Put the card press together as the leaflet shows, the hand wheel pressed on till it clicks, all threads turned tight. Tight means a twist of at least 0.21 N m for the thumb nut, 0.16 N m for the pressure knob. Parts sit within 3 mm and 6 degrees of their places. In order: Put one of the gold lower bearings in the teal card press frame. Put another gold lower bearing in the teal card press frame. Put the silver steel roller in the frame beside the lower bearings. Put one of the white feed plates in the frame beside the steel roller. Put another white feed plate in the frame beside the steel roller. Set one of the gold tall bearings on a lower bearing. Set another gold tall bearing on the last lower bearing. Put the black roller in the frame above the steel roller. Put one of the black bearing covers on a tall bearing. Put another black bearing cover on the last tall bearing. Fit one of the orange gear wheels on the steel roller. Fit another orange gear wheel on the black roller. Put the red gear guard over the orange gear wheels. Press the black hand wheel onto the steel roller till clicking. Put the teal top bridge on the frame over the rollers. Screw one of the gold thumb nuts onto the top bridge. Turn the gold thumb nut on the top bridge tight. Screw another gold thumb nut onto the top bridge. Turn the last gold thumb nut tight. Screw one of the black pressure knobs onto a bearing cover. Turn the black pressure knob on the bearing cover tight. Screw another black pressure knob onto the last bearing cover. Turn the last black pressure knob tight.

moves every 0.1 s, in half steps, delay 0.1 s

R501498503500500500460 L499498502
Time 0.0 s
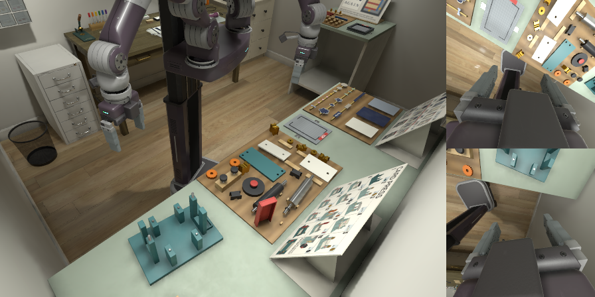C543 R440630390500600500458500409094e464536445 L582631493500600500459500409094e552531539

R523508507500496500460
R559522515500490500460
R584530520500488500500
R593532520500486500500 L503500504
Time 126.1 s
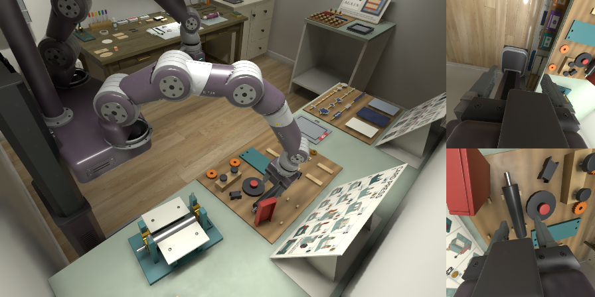C543 R552696399485598515432479570055e516585391 L478636480500600500570500429094e423537469

R498552501
R498538501
R497528500
R497520500
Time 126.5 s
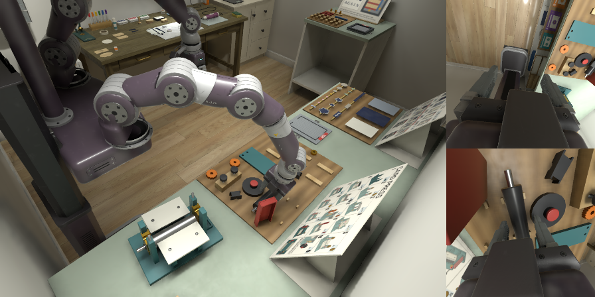C543 R552705399485598515432479570055e517594391 L478637480500600500570500429094e423537469

R497510500
hold
hold
R497496500500498500460
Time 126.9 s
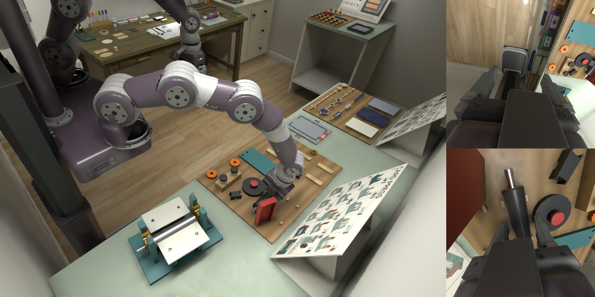C543 R552708399485598515432479570055e517596391 L478637480500600500570500429094e423537469

R497496500500498500460
R498498501500500500462
hold
hold
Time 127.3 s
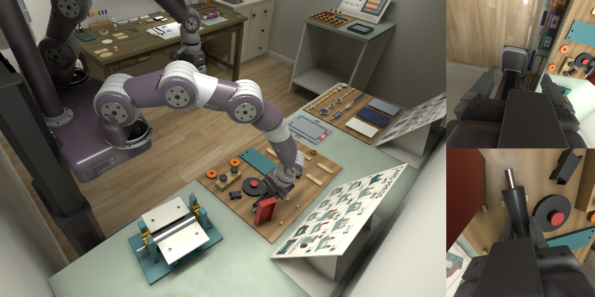C543 R552708399485598515431479570036e517596391 L478636480500600500570500429094e423537469

hold
R497456500
R497414500
R499386498500500497500
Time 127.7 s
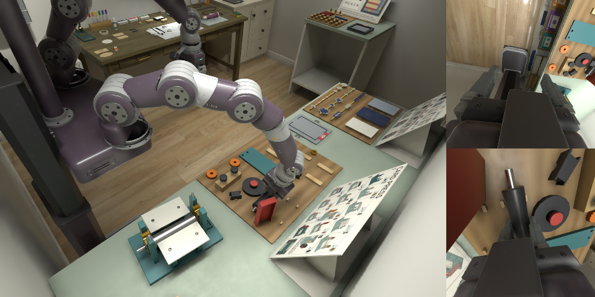C543 R552703399485598514431479570036e516588391 L478637480500600500570500429094e423537469

R488378497
R467390485499502498500
R444412471496504498500
R425442461496504498500
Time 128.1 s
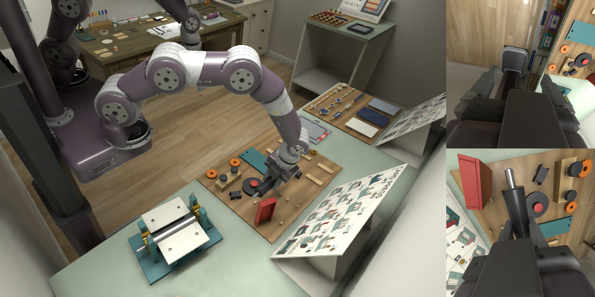C543 R547681397487598514432481571036e509567389 L478637480500600500570500429094e423537469

R414460456496504498500
R407470454496506498500
R406472452495506496500
R406472452493504498500
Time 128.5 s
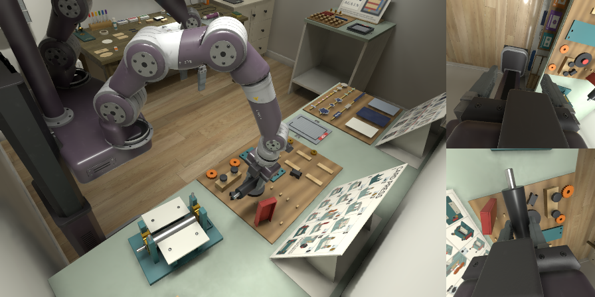C543 R529674387491599511434486574036e499554384 L478637480500600500570500429094e423537469

R404472453493506498500
R405474455495506496500
R404474453496506498500
R406474452494506499500
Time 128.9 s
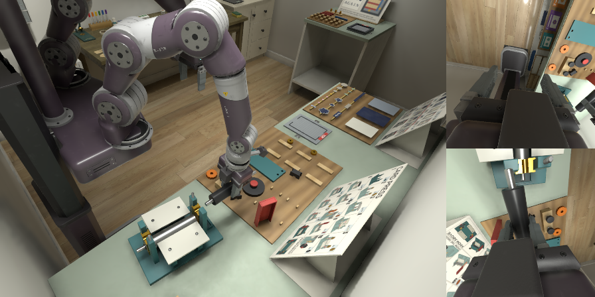C543 R508670377495600507437491577036e487545378 L478637480500600500570500429094e423537469

R406474452493506498500
R405474455495504496500
R405476455495506496500
R405476455493506498500
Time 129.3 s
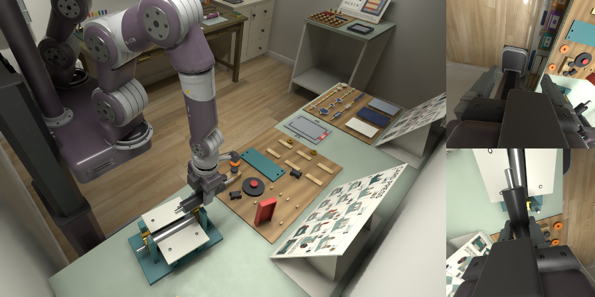C543 R488666366498600503440496580036e473539371 L478637480500600500570500429094e423537469

R411484459493506498500
R437522471496504498500e476524463 Le500500500
R468558486e510560456 Le501500502
R491560494e520566466 Le502500499
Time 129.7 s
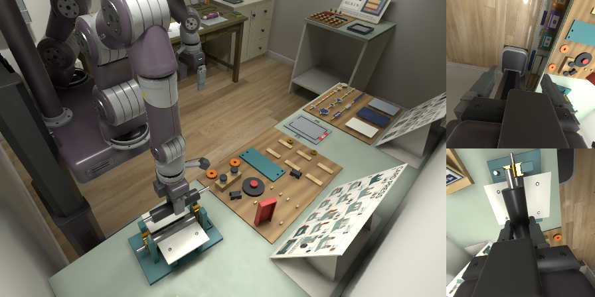C543 R472672358500600500443500582036e468545362 L477636480500600500570500429094e423537469

R498544497e518550477
R497518502e510528490 Le497502500
R495496504e498506501
Re498498501
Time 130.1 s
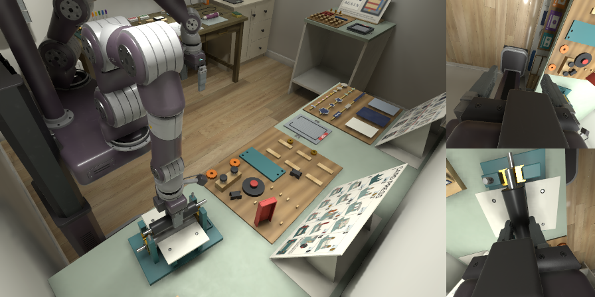C543 R472679358500600500443500582036e471551359 L478636480500600500570500429094e423538469

hold
hold
hold
hold
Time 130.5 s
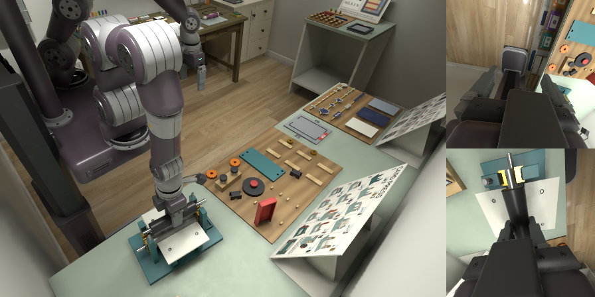C543 R472679358500600500443500582036e471551358 L478637480500600500570500429094e423537469

R496492501
R492492499499502498500
hold
R496496501
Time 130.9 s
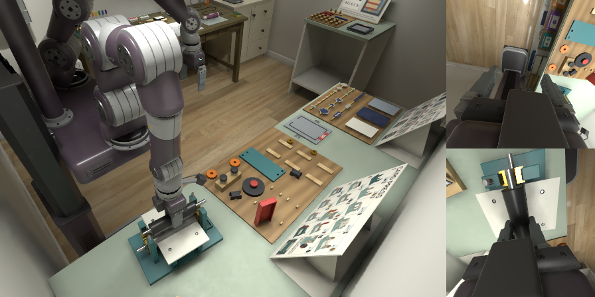C543 R472679357500600499443501582036e471552358 L478637480500600500570500429094e423537469

R498498501
R498500501
R497500500
R496500501
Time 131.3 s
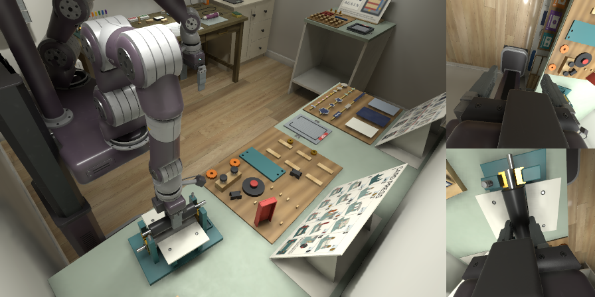C543 R472681357500600499443501582036e472553357 L478637480500600500570500429094e423537469

R498500501
R498502501
R498502501
R497502502
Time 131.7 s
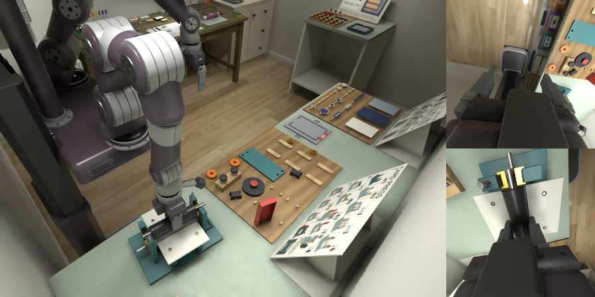C543 R472684357500600499443501582036e473556356 L478636480500600500570500429094e423537469

R497502500
R497502500
hold
R497494500
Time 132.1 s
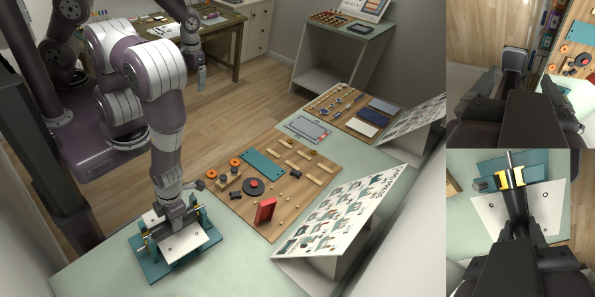C543 R471686357500600500443500582036e474558355 L478636480500600500570500429094e423537469

hold
hold
hold
R498498501500502500510
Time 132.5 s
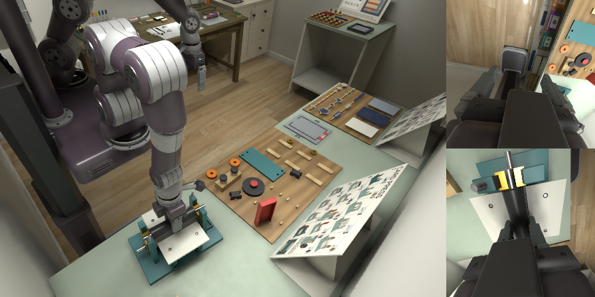C543 R471686357500600500443501582036e474558354 L478637480500600500570500429094e423537469

hold
hold
hold
R501476502500498500500
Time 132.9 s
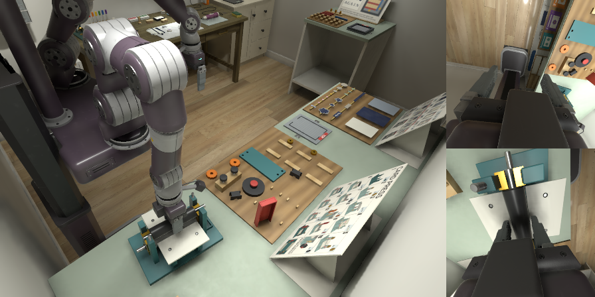C543 R471686357500600499444501583046e474558354 L478637480500600500570500429094e423537469

R505436504500496500500
R529424509500486500500
R563444516500470500500e523450548 Le500498500
R589464520501460502497e562470527 Le502500499
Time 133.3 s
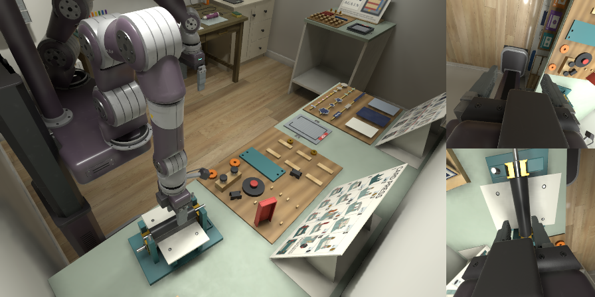C543 R479673359501600499434502575046e474545364 L477636480500600500570500429094e423537469

R599476520501458502500e582478517 Le500502500
R605480518500456500500
R604480521500454500500
R600478526499454498500
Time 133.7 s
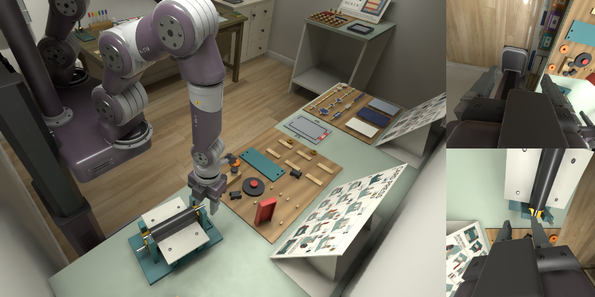C543 R502668363499600499413500549043e487542370 L478637480500600500570500429094e423537469

R600480526502454499500
R602482525502454499500
R603488529502452499500
R597500538502452499500
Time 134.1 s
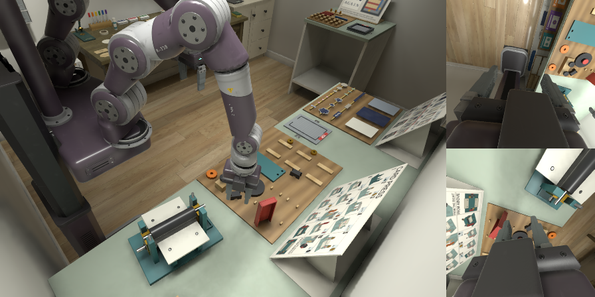C543 R528665370499600499401499511043e494545377 L478637480500600500570500429094e423537469

R586516554503452498500
R575530566503452498500
R569538574500452497500
R563544576500452497500
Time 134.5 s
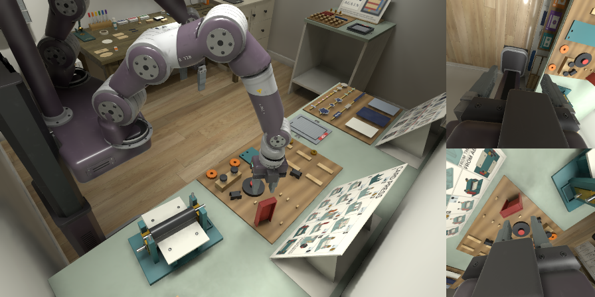C543 R544672384499600499403499475043e505555386 L478637480500600500570500429094e423537469

R561544574502454499500
R561544574502454499500
R561546577502452499500
R561546577502452496500
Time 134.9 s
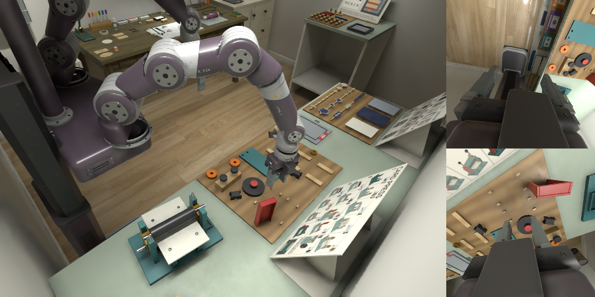C543 R558683401499600499418499443043e513569396 L478637480500600500570500429094e423537469

R561546577502454496500
R556542570502458499500
R548536559502462499500
R533526542500472497500
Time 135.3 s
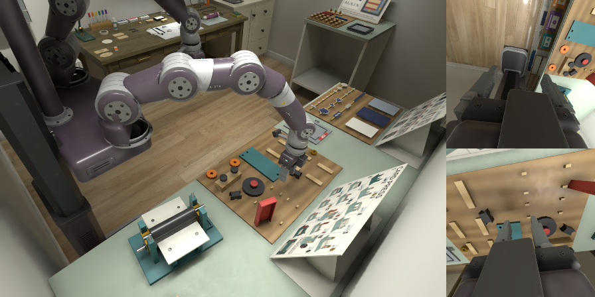C543 R570691413499600499437499423043e518587405 L478637480500600500570500429094e423537469

R513510521
hold
R497498500502500499500
hold
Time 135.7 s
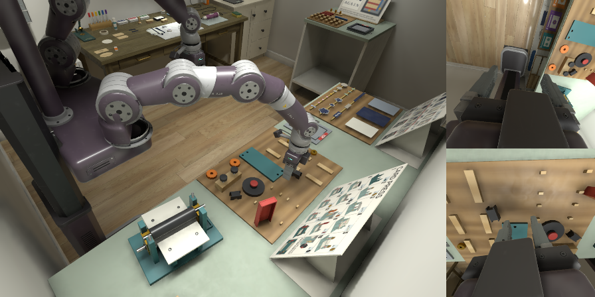C543 R571692416500600500441500419043e518590406 L478636480500600500570500429094e423537469

hold
hold
hold
B508500500
